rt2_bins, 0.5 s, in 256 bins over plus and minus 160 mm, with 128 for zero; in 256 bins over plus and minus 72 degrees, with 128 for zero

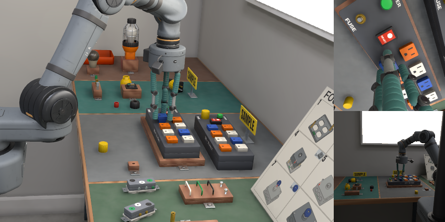R 534 196 896, 1 0 -100, 97 25 0, 32. Base. Camera 229 -1182 1425, 21 91 -34, 98 -20 7

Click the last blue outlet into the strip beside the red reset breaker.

0 128 128 119 128 128 128 214 128 128 128
